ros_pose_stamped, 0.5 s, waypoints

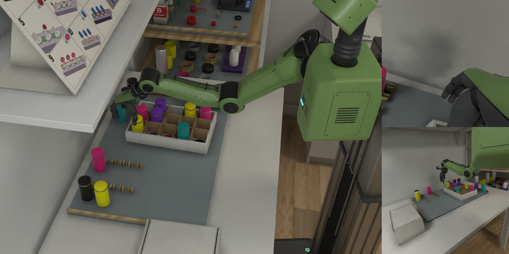R 673 -323 135, 1 6 -100, 86 -51 -2, 59, tips 15 10 125, 24 83 126, 6 84 125, -10 40 66. Base. Camera 496 1047 1293, -3 -75 -66, -100 4 0
pose: {position: {x: 0.6731, y: -0.3232, z: 0.1347}, orientation: {x: -0.868, y: -0.495, z: -0.018, w: 0.021}}
gripper: {position: 0.0590}
thumb: {thumb_x: 0.0149, thumb_y: 0.0096, thumb_z: 0.1248}
index: {index_x: 0.0237, index_y: 0.0835, index_z: 0.1255}
middle: {middle_x: 0.0062, middle_y: 0.0838, middle_z: 0.1255}
ring: {ring_x: -0.0097, ring_y: 0.0404, ring_z: 0.0657}
base: {forward: 0.0000, left: 0.0000, turn_left: 0.000}

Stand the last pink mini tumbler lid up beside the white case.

pose: {position: {x: 0.7342, y: -0.3011, z: 0.1185}, orientation: {x: -0.845, y: -0.534, z: -0.034, w: 0.023}}
gripper: {position: 0.0592}
thumb: {thumb_x: 0.0150, thumb_y: 0.0090, thumb_z: 0.1249}
index: {index_x: 0.0237, index_y: 0.0836, index_z: 0.1256}
middle: {middle_x: 0.0062, middle_y: 0.0839, middle_z: 0.1255}
ring: {ring_x: -0.0096, ring_y: 0.0404, ring_z: 0.0654}
